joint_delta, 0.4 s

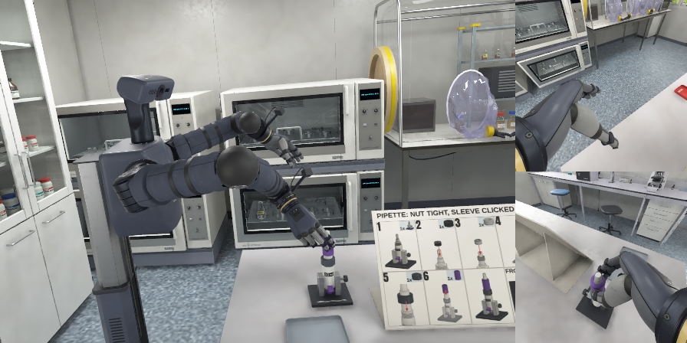R joints 109 37 -123 115 -124 94 -3, 565 -242 1074, 55 4 -84, 8 -100 0, 24, tips 15 26 124, 24 66 125, 6 65 125, -10 40 62, -21 40 56. L joints 105 23 -84 111 61 -115 153, 545 71 1244, 49 -23 -84, -42 -91 0, 96, tips 15 12 123, 21 -106 124, 4 -106 125, -13 -107 122, -28 -104 102. Torso joints 782. Base. Camera 326 -1211 1554, 6 97 -25, 99 -9 -8

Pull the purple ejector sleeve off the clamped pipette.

R549507512510542512472485t502517495i498492498m500491497r500500496l500500497 L500501501502501499501500t500500500i500500500m500500500 B500500500
